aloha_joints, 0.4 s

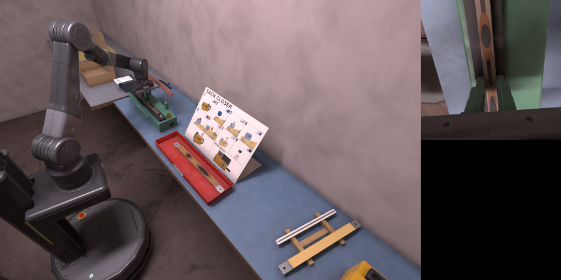R joints -43 43 75 0 62 -56, 511 327 100, 0 0 -100, 99 14 0, 16. Torso joints 412. Base. Camera 263 -784 787, 40 62 -68, 86 -52 4
[-0.744, 0.757, 1.308, 0.003, 1.077, -0.969, 0.14, 0.412, 0.000, 0.000, 0.000]

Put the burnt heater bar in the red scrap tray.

[-0.745, 0.738, 1.296, 0.003, 1.108, -0.969, 0.00, 0.412, 0.000, 0.000, 0.000]
